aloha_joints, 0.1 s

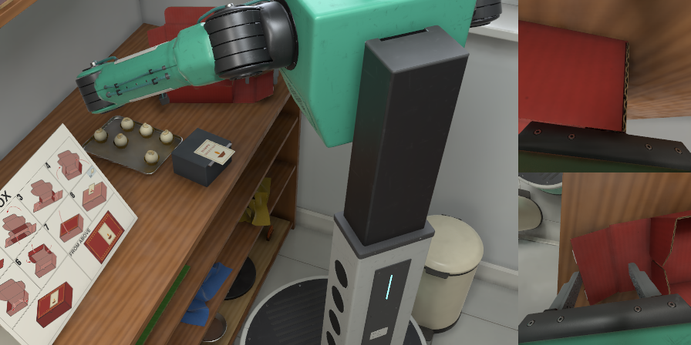R joints 61 11 -89 68 64 -74 82, 614 0 862, 1 2 -100, 36 93 2, 74. L joints 50 39 -79 70 41 -23 30, 746 262 847, 66 -25 -71, 36 93 1, 6. Torso joints 805. Base. Camera -883 567 1999, 68 -25 -69, -35 -94 -1
[0.864, 0.672, -1.379, 1.217, 0.722, -0.407, 0.524, 0.06, 1.061, 0.186, -1.551, 1.186, 1.122, -1.296, 1.424, 0.67, 0.805, 0.000, 0.000, 0.000]

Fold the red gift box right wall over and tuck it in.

[0.841, 0.658, -1.364, 1.195, 0.683, -0.383, 0.542, 0.06, 1.017, 0.291, -1.475, 1.322, 1.108, -1.123, 1.406, 0.66, 0.804, 0.000, 0.000, 0.001]
